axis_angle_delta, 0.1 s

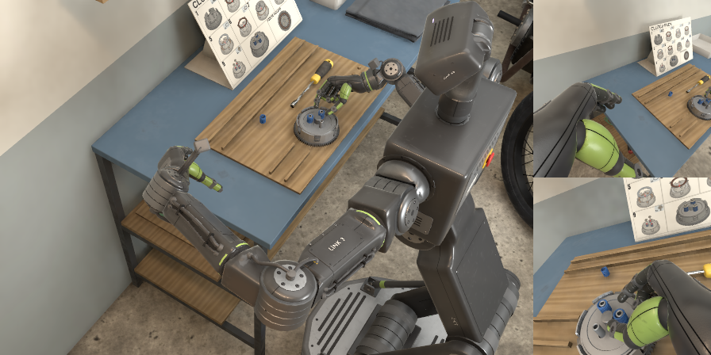R 425 -249 80, 15 81 -57, 98 -17 2, 15, tips 15 26 124, 15 68 126, 6 44 74, -10 41 66, -21 39 59. L 424 306 358, -21 -61 -77, -94 33 -1, 96, tips 15 12 123, 21 -106 124, 4 -106 125, -13 -107 122, -28 -104 102. Base. Camera -167 980 1434, 34 -53 -78, -84 -55 1

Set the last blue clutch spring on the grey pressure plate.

right position: 0.5 0.4 2.5; rotation: -0.81 0.49 -0.32 1.6; gripper: 1.7; thumb: 0.0 -0.2 0.0; index: 0.0 0.2 0.0; middle: 0.0 0.0 0.0; ring: 0.0 0.0 0.0; little: 0.0 0.0 0.0
left position: 0.0 0.0 0.0
base: 0.0 0.0 0.0
